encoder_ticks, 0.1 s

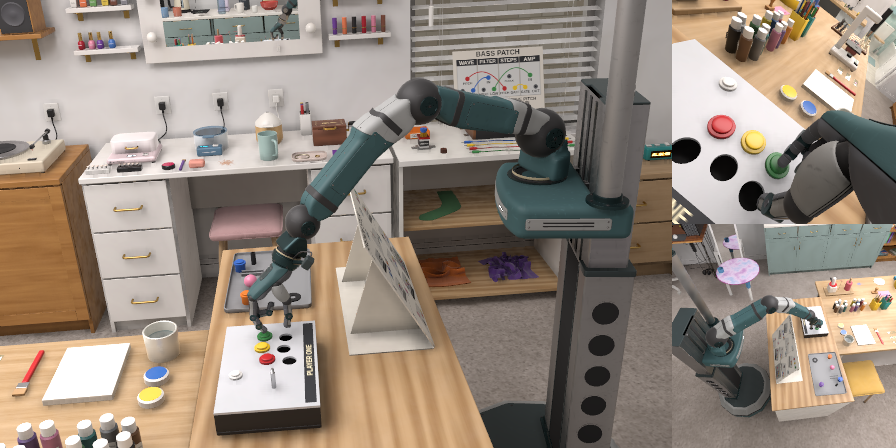R joints -27 64 71 16 18, 659 336 85, -18 11 -98, 96 22 -15, 22, tips 15 20 124, 15 70 125, 7 43 74. Torso joints 726. Base. Camera 364 1611 899, 11 -91 -41, -99 -9 -5
1738,2772,2860,2228,2251,22,15,20,124,15,70,125,7,43,74,726,0,0,2048

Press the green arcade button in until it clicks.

1737,2784,2851,2236,2252,25,15,20,124,15,77,125,7,43,74,725,0,0,2048
